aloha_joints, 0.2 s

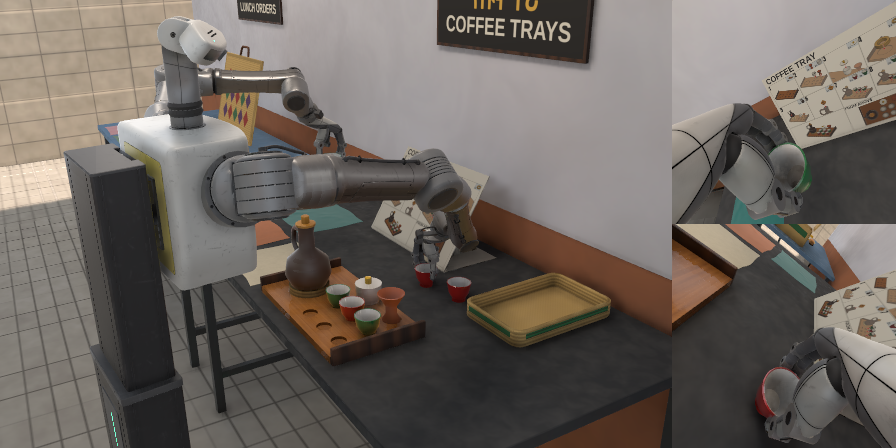R joints 84 16 -127 49 2 26 94, 713 76 43, 1 0 -100, 24 97 0, 49, tips 13 16 134, 26 80 135, 7 82 135, -11 43 64. L joints 70 88 -68 98 -106 58 -134, 638 427 303, 1 0 -100, -98 -21 -1, 49, tips 13 -17 134, 26 -82 136, 7 -83 135, -11 -47 60. Torso joints 785. Base. Camera -377 -1197 828, 50 79 -36, 84 -55 -4
[1.228, 1.541, -1.191, 1.708, -1.856, 1.012, -2.336, 0.47, 0.013, -0.017, 0.134, 0.026, -0.082, 0.136, 0.007, -0.083, 0.135, -0.011, -0.047, 0.060, 1.458, 0.277, -2.212, 0.861, 0.040, 0.462, 1.647, 0.48, 0.013, 0.016, 0.134, 0.026, 0.080, 0.135, 0.007, 0.082, 0.135, -0.011, 0.043, 0.064, 0.785, 0.000, 0.000, 0.000]

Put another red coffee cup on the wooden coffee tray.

[1.228, 1.541, -1.191, 1.709, -1.856, 1.012, -2.335, 0.33, 0.016, -0.026, 0.133, 0.025, -0.077, 0.135, 0.007, -0.078, 0.134, -0.011, -0.047, 0.060, 1.484, 0.295, -2.210, 0.900, 0.032, 0.456, 1.660, 0.34, 0.013, 0.025, 0.134, 0.026, 0.075, 0.134, 0.007, 0.080, 0.134, -0.011, 0.044, 0.062, 0.785, 0.000, 0.000, 0.000]
